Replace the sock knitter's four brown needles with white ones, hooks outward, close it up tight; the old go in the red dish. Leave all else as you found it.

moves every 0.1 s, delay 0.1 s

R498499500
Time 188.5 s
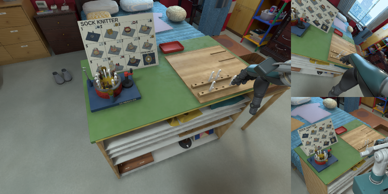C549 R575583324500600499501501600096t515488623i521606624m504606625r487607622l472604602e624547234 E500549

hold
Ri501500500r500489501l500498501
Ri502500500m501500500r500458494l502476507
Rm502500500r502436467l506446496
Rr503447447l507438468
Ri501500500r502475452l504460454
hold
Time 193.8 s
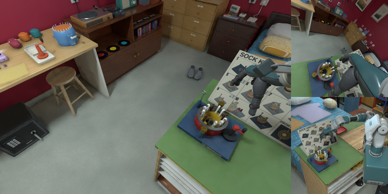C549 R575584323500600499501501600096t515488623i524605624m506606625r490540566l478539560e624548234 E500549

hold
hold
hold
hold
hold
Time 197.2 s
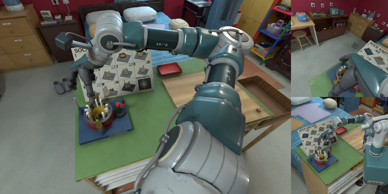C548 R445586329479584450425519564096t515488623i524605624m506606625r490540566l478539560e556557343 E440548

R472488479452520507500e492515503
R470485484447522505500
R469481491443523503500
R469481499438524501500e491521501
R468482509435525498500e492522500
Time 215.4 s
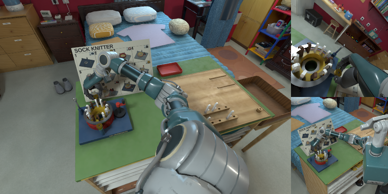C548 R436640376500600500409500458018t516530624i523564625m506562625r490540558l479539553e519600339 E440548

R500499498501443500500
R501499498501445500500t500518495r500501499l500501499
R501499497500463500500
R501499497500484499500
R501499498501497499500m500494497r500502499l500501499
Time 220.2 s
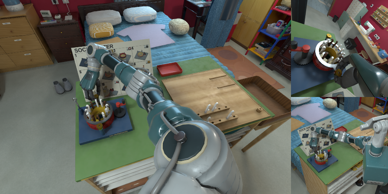C548 R436639376500600500460500408018t516530624i523563625m506564625r490541557l478542551e497589341 E440548

Rr500502499
R500499497
R500500497t498511497
Rt498513497
Rt498515496m500493498
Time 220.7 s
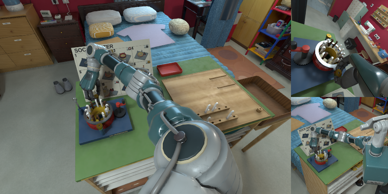C548 R436639376500600500460500408019t515529624i524562625m506564625r490543556l478542551e497589341 E440548

Rt499516495i499494498m500492497
Rt499517495
Rt500515495i499495498m499493497
Rt500506499i499498500m500497499
R500500498500502500500t500499500i500501500m500501500
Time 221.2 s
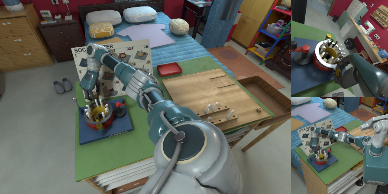C548 R436639376500600500460500408019t515529624i524562625m506564625r490543556l478542551e497589341 E440548

R499500498500518500500t500499500i500502500
R500500498500539500500t500499500i500502500m500502500
R502500498500552500500t499499500i500503500m500503500
R503499498500556500500t500497500i500504500m500505500
R501498498500557501500
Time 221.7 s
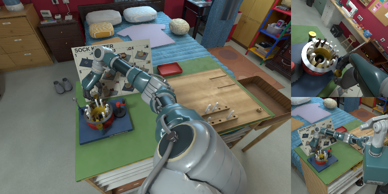C548 R436640376501600500414501449026t514526625i524566625m507567625r490543556l478542551e517598340 E440548

R500498499500557501500
R500499499500556501500i500501500r500499502l500500503e533515487
R500499499500555501500t500500499r500498506l501498505e519520484
R500500498500555501500t500501500i500501500r500498504l501497505
R500499499500555501500r500498506l501498505
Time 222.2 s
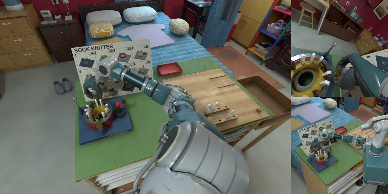C548 R436639376501600499409501541030t515524624i524568625m507570625r490541560l479540555e531606333 E440548

R500499499501541501500r500499505l500500503
R500499500501520500500l500500503
hold
R501499499500501499500r500500501
Rr500500501
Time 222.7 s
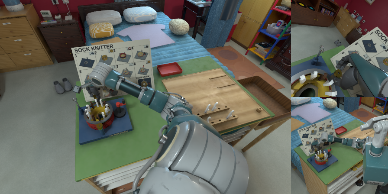C548 R436639376500600500430500571030t515524625i524569625m507570625r490540565l479539559e529610331 E440548

hold
Rt500505500i500497500m499496500
Rt500506500i500496500m499495500
Rt500506500m500495500
Rt500503500i500496501m500495500
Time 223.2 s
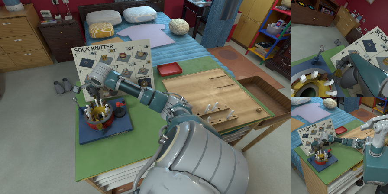C548 R436639376500600500430500571022t515528625i524566625m506565625r490540566l479539559e529610331 E440548

Rt500500499i500496500m500495500
Ri499495500m500500499
Rt501508498i499498499m500498499
Rt502516496i499496498m500495497r500500497l500500498
Rt502518496i499495498m500493498l501500497
Rt501514497m500494498r500500497
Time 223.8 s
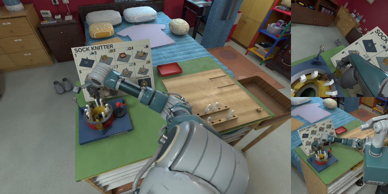C548 R436639376500600500430500571019t515530624i524564625m506564625r490540564l479539558e529610331 E440548

R500499499500493500500r500500497l501501497
R500500499500474500500r500500497
R500500499500455500500l500500498e509483511
R500499499500447500500r500500497l500500498
R500499499500445500500t501515495i499493498m500493497l500500498
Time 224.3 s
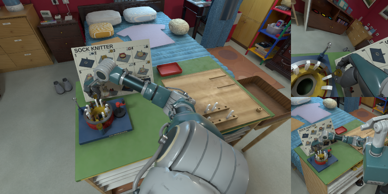C548 R436639376501600500404501529019t515530625i524564625m506564625r490540560l479540554e531604335 E440548

R500500499500445501500t501517495i499492498m500492497r500501497l500501498
R500500498500444501500t501518494l500501498
R500499498501443501500
R500500498501443500500r500501499l500501499
R500500497500443500500
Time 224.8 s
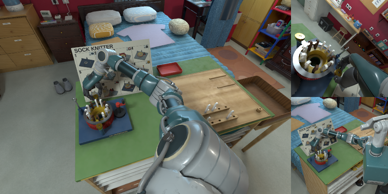C548 R436639376500600500422500438018t516531624i524564625m507563625r490541557l478541552e513597340 E440548

R500499497500448500500
R500499497500466499500r499501499
hold
hold
Rt499517495r500501499
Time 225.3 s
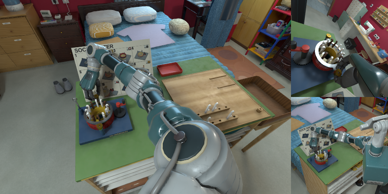C548 R436639376500600500460500408018t516530624i524564625m507563625r490542556l478542551e497589341 E440548

Rt500508498i499496499m500497499
R500499497500504500500t501500500i500501500m500499500r500499500
R500500497500522500500t500499500m500501500r500499500
R501500498500542500500t500499500i500502500m500502500
R502500498500554500500t500500499i500503500m500503500
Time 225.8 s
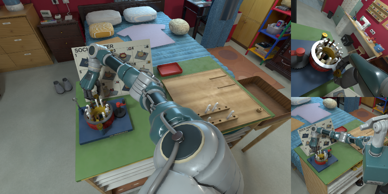C548 R436639376500600500437500423023t515527625i524565625m507564625r490542556l478542551e506594341 E440548

R502499498500557500500t501499499i500504500m500504500
R501498498500557501500t501497499i500504500m500504500r500499504l500500502
R501499499500557501500t500497500r500499503l500499503
R500499498500555501500m500502500r500499507e531516486
R500499498500554501500t499500500l501498505e515523482
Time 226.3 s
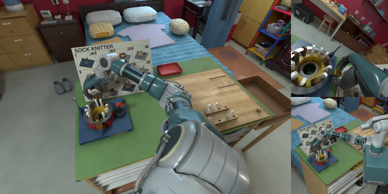C548 R436639376501600500400501499030t516524624i524569625m507569625r490541559l478541553e527601337 E440548

R499499498500555501500r500500503l501499503
R500499500500554500500r500500502l500500503
R500499500501537500500r500500502l500500502
R501499499501517500500
Rr500500502
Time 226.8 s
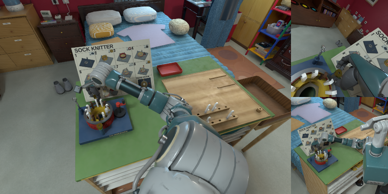C548 R436639376499600500430500571030t515524624i524570625m507569625r490540565l478540558e529611330 E440548

Rl501500501
hold
Rl500499501
hold
R500500499
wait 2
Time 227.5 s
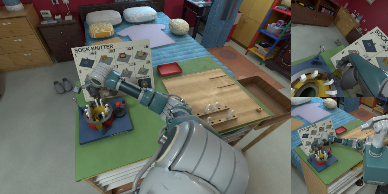C548 R436639376500600500430500571030t515524624i524570625m507569625r490540566l478539560e528611330 E440548

R501499499
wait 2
R500499499t500504500i499495500m500495500
hold
Ri500495500m500495500
Rt500503500i500495500m500495500
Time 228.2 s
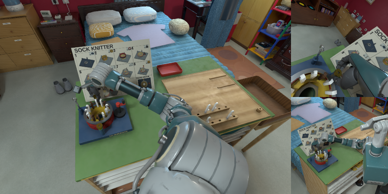C548 R436639376500600500430500571023t515527624i523566625m507565625r490540566l478539560e528611330 E440548

Rt500499500i500495500m500498500
Rt500501500i500499500
Rt501508498i499497498m499496498r500500499l501501499
Rt501515496i499494497m499494497r500500497l501501497
R501499498500490500500
R500499498500470500500t501514496i499493498m500493497r500500497e509488508
R501499499500453500500t501513497r500500497l501500498
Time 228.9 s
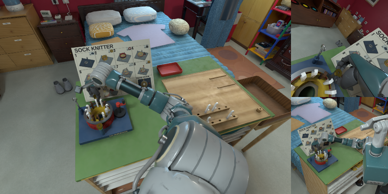C548 R436639376500600500424500565019t515529624i524563625m506563625r490540563l479540557e529611330 E440548

R501499499500446500500t501514496i499492498m500492497l501500498
R501499499501445500500t501515496i499491498r500500497l500500498e485485514
R500499498500444500500r500500497l500500498
R500499498500443501500l500500498
R500499498500443501500r500501497l500501498
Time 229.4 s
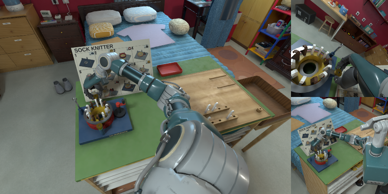C548 R436639376501600500403501478019t515530624i524563625m506563625r490540559l479540554e526602337 E440548

R500499498500443500500
R500499498501443500500
R501499498501452500500t500514496i499493498r500501499l500501498
R501498498500472500500t500516495
Rr499501499
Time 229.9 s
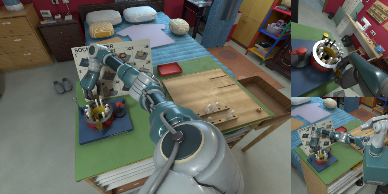C548 R436639376500600500457499410019t515529624i524562625m506563625r490541557l478541552e500591341 E440548

R501499498501498500500t500514496m500493498r499501499
Rt500511497i499495498m500495498
Rr500501499
Rt500509498i499496499m500495498
R501499498500501500500t500504499i500498500m500498499
R501499498500502500500t500499500i500500501m500501500r500499500
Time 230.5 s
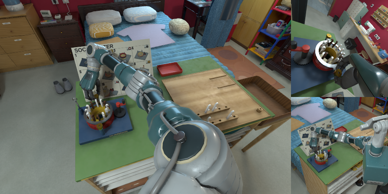C548 R436639376500600500460500408020t515528624i524563625m506563625r490543556l478542551e497590341 E440548

R501500498500518500500i500501500
R501500498500539500500t500499500i500502500m500502500
R502499498500553500500t500499500i500503499m500503500
R502498499500556500500t500497500i500504500m500504500
R500498499500557501500t500498500m500503500
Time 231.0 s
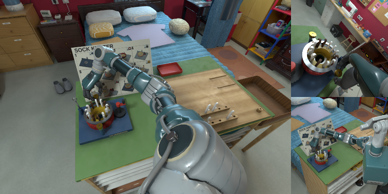C548 R436639376501600500414501449026t515526624i524566625m506567625r490542556l478542551e516599339 E440548

R500499499500557501500i500503500r500500501l500499501
R500499498500556501500m500501500r500499504l500499503
R500499498500554501500r500501505l500499503
R499499498500554501500r500499506l501499506e510514488
R499499498500555501500l500500504
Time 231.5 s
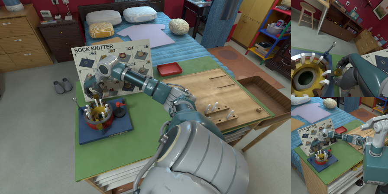C548 R436639376501600500409501541029t514525624i524569625m506569625r490541561l478540554e532605334 E440548

R499499499500541501500r500500502l500500502
R500499499501521500500r500500502l500500502
Rr500500502
Rr500500502
Rr500500502l501500501
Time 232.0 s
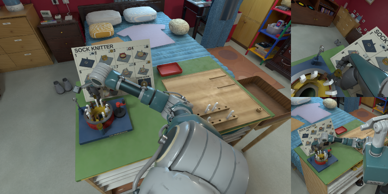C548 R436639376500600500430500571029t514525624i524569625m506569625r490541565l478540558e529609331 E440548

Rt501504500i499497500m500496500l501499501
Ri499496500m500495500
Rt500504500i500496500m500495500
Rt500504500i500496500m500495500
Rt500504500i500501500m500499500
Rt500504499i499498500m500498499
Rt501510497i499495498m500495497r500500497l500501498
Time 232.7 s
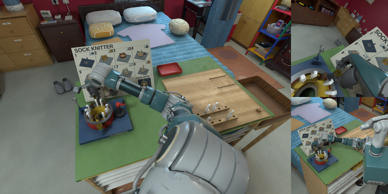C548 R436639376500600500430500571020t515530624i523566625m506564625r490540566l479539559e529609331 E440548

Rt502515495i499491497m500491496l501500497
R500499499500493500500t502515495r500500497
R500499499500474500500t501516495i499492498r500500497l501500498
R500499498500455500500r500500497l500500498
R501499498500447500500l500500498e501482513
R500499498500446500500t501515496r500500497l500500498
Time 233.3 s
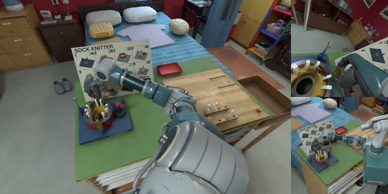C548 R436639376501600500407501537018t515531624i524565625m506563625r490540561l479539555e532605334 E440548

R500499498500445501500
R500499498500444501500r500501497l500501498
R500499498500443500500
R500499498500443500500
R500499498500443500500t501515495i499492498r499501498l500501499
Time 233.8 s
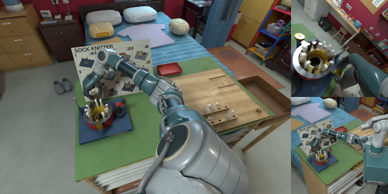C548 R436639376501600500416500446018t515530624i524564625m506563625r490541558l479540553e519598339 E440548

R501499497501448500500
R501499497501466500500
hold
Rt501517495m500494498r500502499l500501499
hold
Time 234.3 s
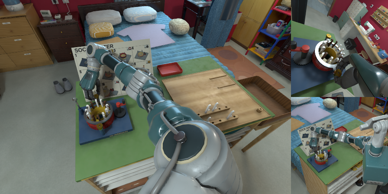C548 R436639376500600499461499408018t515529624i524564625m506562625r490542556l478541551e498589341 E440548

R501499498t501516495i499494498
Rt501508498i499497499m500497499r500499500
Rt500499500i499500500m500500499l500499501
R501500498501515500500i500501500m500501500
R501500498501536500500t500499500i500502500m500502500
R503500499500551500500t500499500i501503500m500503500
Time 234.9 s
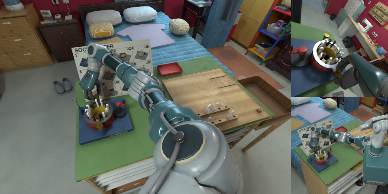C548 R436639376500600500442500418022t514527624i523565625m506564625r490542556l478541551e505593341 E440548

R502499499499556500500t501498500i500504500m500504500
R500499499500557501500t501498500i500502500
R500499499500558501500
R500498499500557501500e538513488
R500498499500555501500m500501500r500499502l501500501e522519484
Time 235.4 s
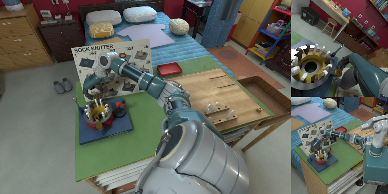C548 R436639376501600499400501501028t515525624i524568625m506568625r490542556l478541551e529601337 E440548

R499499498501555501500i500501500r500499506l501498505
R499499499501556500500m500501500r500499506
R500498499501545501500
R500498499501524501500r500499504l501500503
R501499499501508500500m500501500
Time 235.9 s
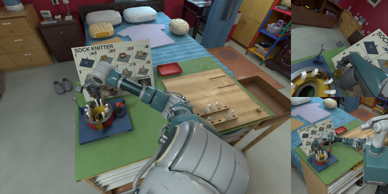C548 R436639376499600500429500571029t515525624i524569625m506569625r490540563l478539557e530610331 E440548

Rr500500502
Rr500500502l500500502
Rt500503500i500499500m500498500
Rt500505500i500496500m500496500
R500499499m500496500
Rt500504500i500496500m500496500
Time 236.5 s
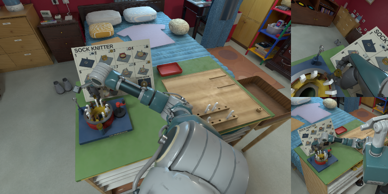C548 R436639376500600500430500572024t515528624i524567625m506567625r490540566l479539560e529610331 E440548

Rt500499500i500496500m500496500
Ri500496500m500496500
Rt500504499i500499500m500499500
Rt501512497i499498499m500497498r500501498l500500498
Rt501519495i499495498m499495497r500500497l501500497
Rt501519495i499493498m499493497
R500499499500496500500t501517495r500500497l501501497
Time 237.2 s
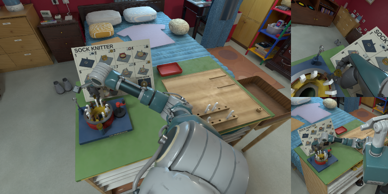C548 R436639376500600500430500571019t515530624i523564625m506564625r490540564l479539558e529610331 E440548

R500500499500478500500i499492498r500500497
R500500499500458500500l500500498e509484511
R501499499500447500500i499493498r500500497l500500498
R500499499500446500500
R500499499501445500500r500501497l500501498
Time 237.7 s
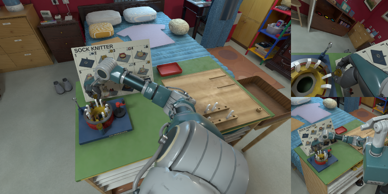C548 R436639376501600500403501523019t516530624i524564625m506564625r490540560l479540554e530603336 E440548

R500500499501444501500
R500500498500443501500
R499500498500443500500t500516495r500501498l500501498
R499500498500442499500
R499499497500445499500
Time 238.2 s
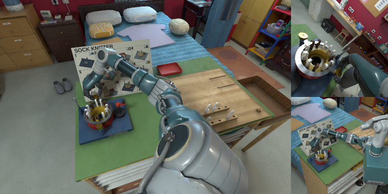C548 R436639376500600501425500434019t516530624i524564625m506564625r490541557l478541552e508595341 E440548

R500499497500462500500r499501499
R500499497500483500500
R501499497
hold
hold
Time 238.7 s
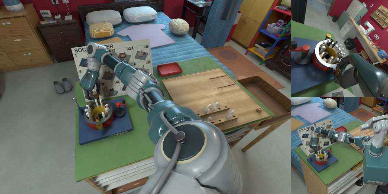C548 R436639376499600500460500408019t516530624i524564625m506563625r490542556l478542551e497589341 E440548

Rt499509498i499496499m500496499
R500499497500504500500t500501500i500499500m500499500
R500500497500522500500t500499500i500501500m500501500
R501500498500542500500t500499500i500502500m500502500
R502500499500554500500t500500499i500503500m500503500
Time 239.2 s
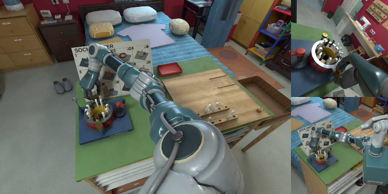C548 R436639376500600500437500423023t515527625i524565625m506564625r490542556l478542551e507594341 E440548

R502499499500557500500t500499499i500504500m500504500
R501498499499557501500t500498500
R500498498499557501500
R500499498500555501500t500498500m500501500r500498502l500499501e530516486
R500499498500554501500t500499500r500498506l501498505e515523482
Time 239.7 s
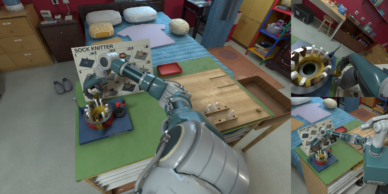C548 R436639376501600500400501508028t515525624i524568625m506568625r490542556l478541551e530602336 E440548

R500500499500555501500m501501500r500499505l500499504
R500499500500554500500i500501500r500500504l500499503e491523483
R500499500501537500500r500500502l500500502
R500499499501517500500r500500502
Rr500500502l501500502
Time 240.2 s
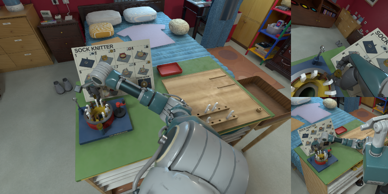C548 R436639377499600500430499571030t515524624i524569625m507569625r490540562l478540556e528612329 E440548

Rr500500502
Rr500500502l500500502
Rt500505500i500496500m500496500r500500503l500499502
hold
Rt500505500i500496500m500496500
Rt500502500i500495500m500496500
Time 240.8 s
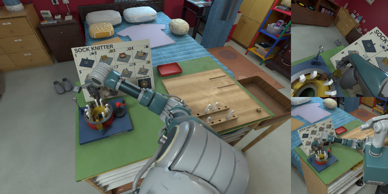C548 R436639376500600500430500571024t515527624i524567625m507566625r490540566l478539559e528612329 E440548

Rt500499500m500496500
Rt500501500i500499500m499500500
Rt500508498i499498499m500499499r500500499
Rt501515496i499495498m500496498r500500497l501501498
Rt501519494i499492497m500493497l501501497
Rt502517495r500500497
R500499499500490500500i499492498m499492497r500500497l501501498
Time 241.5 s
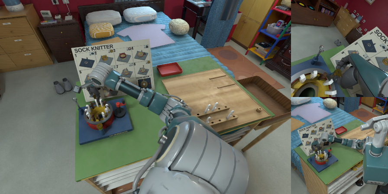C548 R436639376500600500430500571019t515530624i524564625m506563625r490540564l479540557e528612329 E440548

R500499499500470499500r500500497l501501498
R501499499500452499500m500493498r500500497l500500498
R501499499500445500500t501516495r500500497l500500498
R501499498500444501500e485485513
R500499498500443501500i498491497m500493497r500501497l500501498
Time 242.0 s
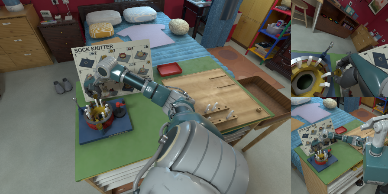C548 R436639376501600500401501515018t516531624i524564625m506563625r490540560l479540554e528603336 E440548

R500499498500443501500
R500499498500443500500
R500499498501443500500r500501498l500501498
R500499497501443500500
R501499497501453500500
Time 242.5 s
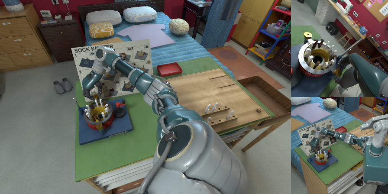C548 R436639376500600500432500426018t516530624i524564625m506563624r490541557l478542551e505594341 E440548

R501498497500473500500t500516495i499492498r500502499
hold
hold
hold
Rt501513496i499494498m500495498
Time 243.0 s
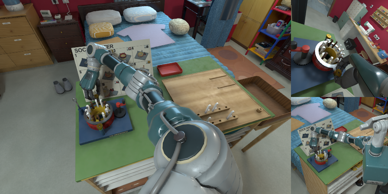C548 R437639376500600499461499408018t515530624i524563625m506563625r490543555l478542551e497590341 E440548

R501499498501505499500t500505499i500498500m500498500
R501500498501523499500t500499500i500501500m500501500
R501500498501543500500i500502500
R502499499500554501500t501499500i500502500m500502500
R501499499500557501500t501499500i500503500m500503500
